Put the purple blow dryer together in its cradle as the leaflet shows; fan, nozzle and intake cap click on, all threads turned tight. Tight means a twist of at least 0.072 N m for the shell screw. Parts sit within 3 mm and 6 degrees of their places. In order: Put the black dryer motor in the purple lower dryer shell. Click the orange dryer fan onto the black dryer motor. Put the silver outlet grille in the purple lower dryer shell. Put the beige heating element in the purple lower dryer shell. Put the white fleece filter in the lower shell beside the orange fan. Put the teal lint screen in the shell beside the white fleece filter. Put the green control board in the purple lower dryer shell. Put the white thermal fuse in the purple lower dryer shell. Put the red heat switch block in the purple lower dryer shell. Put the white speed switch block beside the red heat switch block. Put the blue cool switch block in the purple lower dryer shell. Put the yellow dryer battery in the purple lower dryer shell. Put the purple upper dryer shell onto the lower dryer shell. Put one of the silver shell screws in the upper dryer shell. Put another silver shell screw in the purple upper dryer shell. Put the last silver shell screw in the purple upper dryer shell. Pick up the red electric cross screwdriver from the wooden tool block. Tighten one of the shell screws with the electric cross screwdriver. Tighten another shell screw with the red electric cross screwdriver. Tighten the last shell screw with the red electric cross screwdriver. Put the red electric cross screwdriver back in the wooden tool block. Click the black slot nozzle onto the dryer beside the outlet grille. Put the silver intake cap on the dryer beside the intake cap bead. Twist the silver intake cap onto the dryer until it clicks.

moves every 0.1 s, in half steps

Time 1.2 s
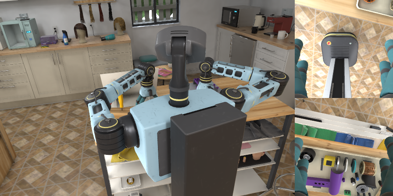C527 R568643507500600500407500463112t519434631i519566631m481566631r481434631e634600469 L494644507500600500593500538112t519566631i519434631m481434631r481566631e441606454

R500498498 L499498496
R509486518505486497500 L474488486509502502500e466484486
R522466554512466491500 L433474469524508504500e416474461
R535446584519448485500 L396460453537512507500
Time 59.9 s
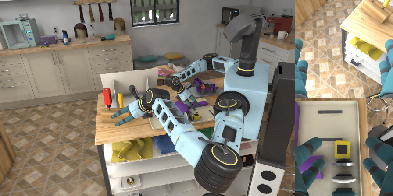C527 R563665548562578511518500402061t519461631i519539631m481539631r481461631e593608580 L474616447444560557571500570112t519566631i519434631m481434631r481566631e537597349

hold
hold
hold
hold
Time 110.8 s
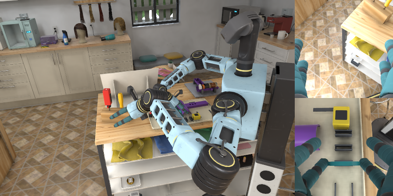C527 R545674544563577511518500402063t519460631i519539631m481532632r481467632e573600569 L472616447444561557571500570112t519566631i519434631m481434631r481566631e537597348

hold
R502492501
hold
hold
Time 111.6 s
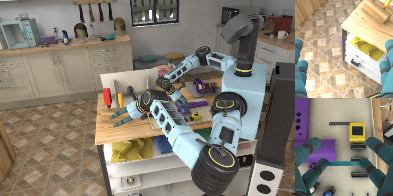C527 R552669558563577511517500402063t519460631i519539631m481532632r481467632e582597575 L472616447444561557571500570112t519566631i519434631m481434631r481566631e537597348

R578468646
R578468646
R578468646e593484529
R578468646
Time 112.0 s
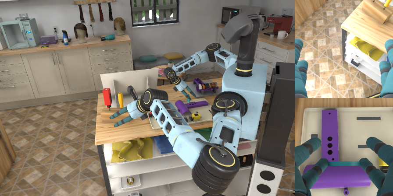C527 R564664582563577510517499402063t519460631i519539631m481532632r481467632e599595582 L472616447444561557571500570112t519566631i519434631m481434631r481566631e537597348

R580466647
R580466647
R578468646502498496500
R578468646
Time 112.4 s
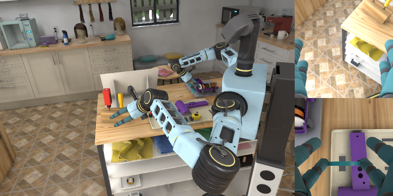C527 R576659605563577510517499402063t519460631i519540631m481532632r481467632e612594584 L472616447444561557571500570112t519566631i519434631m481434631r481566631e537597348

R578468646504498497500
R578468646
R577470643e513498500
R573480634e496498500
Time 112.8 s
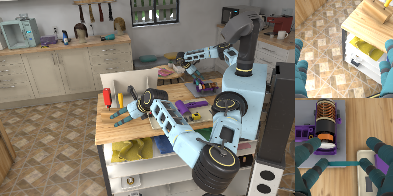C527 R588654628563577510517499402063t519460631i519540631m481532632r481467632e618594585 L472616447444561557571500570112t519566631i519434631m481434631r481566631e537597348

R559508604
R538540571
R519566537
R510578516
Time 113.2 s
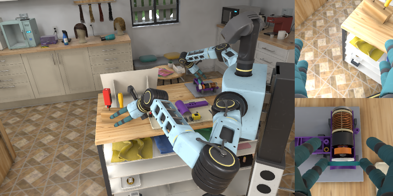C527 R594660640564576511517499402063t519460631i519540631m481532632r481467632e615596585 L472616447444561557571500570112t519566631i519434631m481434631r481566631e537597348

R503574504
R503562499
R501540498
hold
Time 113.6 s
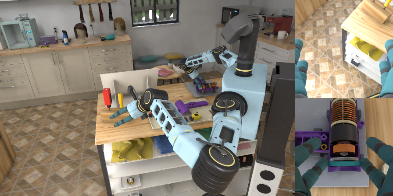C527 R594670640564576512518500402063t519460631i519540631m481532632r481467632e612600585 L472616447444561557571500570112t519566631i519434631m481434631r481566631e537597348

hold
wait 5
R502498496
hold
hold
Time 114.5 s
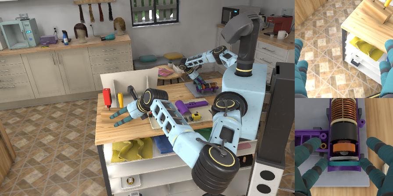C527 R594670640564576512518500402063t519460631i519540631m481532632r481467632e612600585 L472616447444561557571500570112t519566631i519434631m481434631r481566631e537597348

hold
R501502498
R499504497
R499506497
R501506498
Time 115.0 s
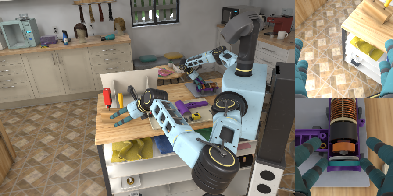C527 R594671640564576512518500402063t519460631i519540631m481532632r481467632e611601585 L472616447444561557571500570112t519566631i519434631m481434631r481566631e537597348

R501504498
R501504498
hold
hold
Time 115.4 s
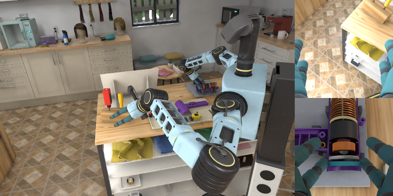C527 R594672640564576512518500402063t519460631i519540631m481532632r481467632e611601585 L472616447444561557571500570112t519566631i519434631m481434631r481566631e537597348

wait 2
R504500497
R504504497
R504508497
R503512499
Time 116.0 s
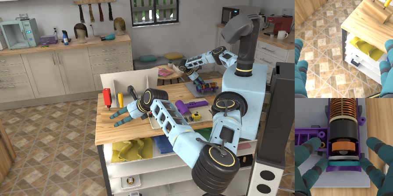C527 R594673640564576512518500402063t519460631i519540631m481532632r481467632e611601585 L472616447444561557571500570112t519566631i519434631m481434631r481566631e537597348

R501512498
R501512498
R500510500m500497499r500502499
R502500501m500495498r500503498
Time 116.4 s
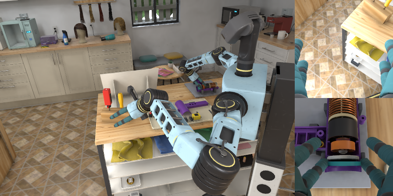C527 R594674640563576512518501402063t519460631i519540631m481533632r481467632e610602585 L472616447444561557571500570112t519566631i519434631m481434631r481566631e537597348

R502498501m500493498r500504498
Rm500490498r500507498
Rm500488498r500508498
Rm500486498r500509499
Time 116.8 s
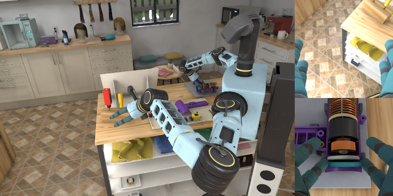C527 R594674640564576512518500402063t519460631i519540631m481534631r481468630e610602585 L472616447444561557571500570112t519566631i519434631m481434631r481566631e537598348

hold
Rm500507500r500494500
Rm500513499r500490499
Rm500517499r500487499
